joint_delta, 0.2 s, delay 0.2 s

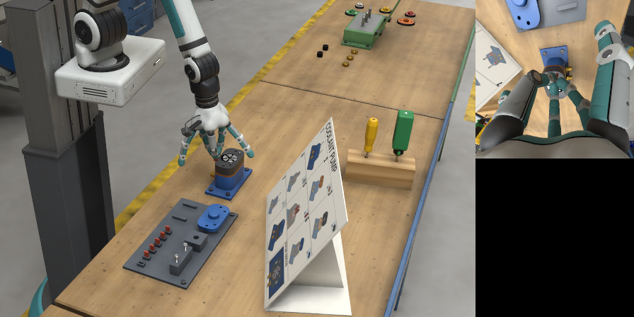R joints 21 17 135 12 22 -141, 433 -122 134, 13 3 -99, -32 95 -1, 3, tips 0 -9 146, 90 -29 145, 7 8 146, -6 7 146, -94 -30 143. Torso joints 809. Base. Camera 853 -1444 1020, -22 81 -55, 96 28 3

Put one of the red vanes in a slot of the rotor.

R421505505508487533497t500503498i503499499m497497498r503497498l498499498 B500500500
